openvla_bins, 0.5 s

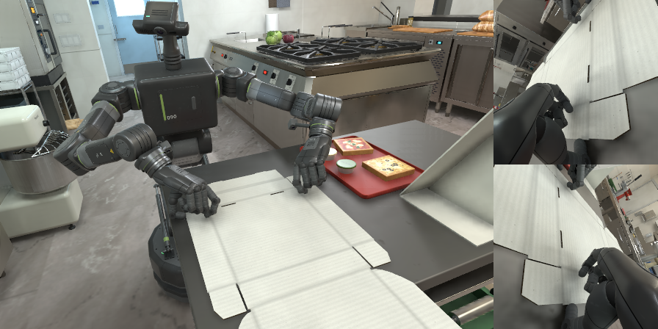R -117 128 705, 14 98 14, 97 -10 -23, 28, tips 15 17 106, 16 77 108, 6 44 74, -10 40 66, -21 39 60. L 168 68 786, 21 96 17, 68 -27 68, 27, tips 16 -17 106, 16 -76 108, 6 -44 75, -10 -40 66, -21 -39 59. Base. Camera 1279, -6 -89 -46

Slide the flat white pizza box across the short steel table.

117 120 144 128 128 128 76 129 128 128 128 128 128 128 128 128 128 128 128 128 128 128 113 121 143 128 128 128 72 128 128 128 128 128 128 128 128 128 128 128 128 128 128 128 128 128 128
